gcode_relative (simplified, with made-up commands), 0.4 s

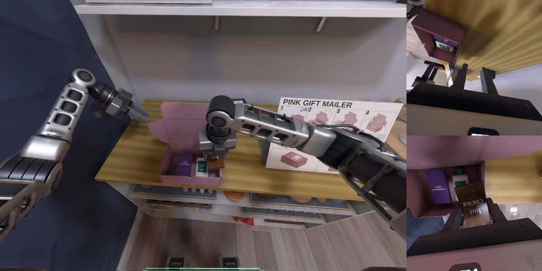R 390 -40 935, 7 0 -100, 11 -99 0, 55. L 541 235 989, 8 -66 -75, 99 16 -4, 30. Base. Head 0 48. Camera 119 0 1344, 67 0 -74, 0 -100 0

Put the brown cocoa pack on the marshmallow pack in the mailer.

T1 G91 G1 X22.7 Y80.6 Z-31.8 A0.0 B-0.6 C-7.4 S53.0
